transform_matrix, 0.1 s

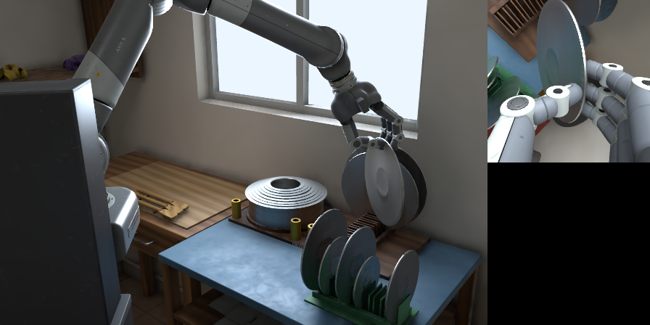R 272 -667 344, 9 -49 -87, 14 -85 50, 0, tips 0 5 166, 30 25 177, 0 25 176, -30 25 176. Base. Camera -867 -350 721, 94 1 -34, -1 -100 -4
matrix: 0.986 0.141 0.092 0.272 0.168 -0.853 -0.493 -0.667 0.009 0.502 -0.865 0.344; gripper: 0.000; thumb: 0.000 0.005 0.166; index: 0.030 0.025 0.177; middle: 0.000 0.025 0.176; ring: -0.030 0.025 0.176
base: 0.000 0.000 0.000

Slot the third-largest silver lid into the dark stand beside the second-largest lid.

matrix: 0.944 0.277 0.179 0.306 0.329 -0.815 -0.477 -0.673 0.014 0.509 -0.861 0.347; thumb: 0.000 0.010 0.163; index: 0.030 0.021 0.175; middle: 0.000 0.022 0.175; ring: -0.030 0.021 0.175
